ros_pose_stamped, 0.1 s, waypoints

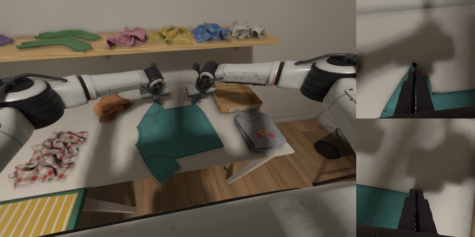R 637 -180 813, 39 4 -92, 10 -99 0, 3. L 661 32 828, 50 5 -86, 10 -100 0, 3. Base. Head -9 51. Camera 145 -12 1285, 62 -10 -78, -15 -99 0
right_pose: {position: {x: 0.6372, y: -0.1799, z: 0.8130}, orientation: {x: -0.978, y: -0.049, z: -0.202, w: 0.011}}
right_gripper: {position: 0.0028}
left_pose: {position: {x: 0.6612, y: 0.0315, z: 0.8283}, orientation: {x: -0.964, y: -0.047, z: -0.260, w: 0.014}}
left_gripper: {position: 0.0035}
base: {forward: 0.0000, left: 0.0000, turn_left: 0.000}
head: {pan: -0.154, tilt: 0.887}

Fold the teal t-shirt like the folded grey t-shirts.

right_pose: {position: {x: 0.6193, y: -0.1820, z: 0.8318}, orientation: {x: -0.971, y: -0.049, z: -0.234, w: 0.012}}
right_gripper: {position: 0.0008}
left_pose: {position: {x: 0.6268, y: 0.0284, z: 0.8626}, orientation: {x: -0.958, y: -0.047, z: -0.282, w: 0.015}}
left_gripper: {position: 0.0008}
base: {forward: 0.0001, left: 0.0000, turn_left: 0.000}
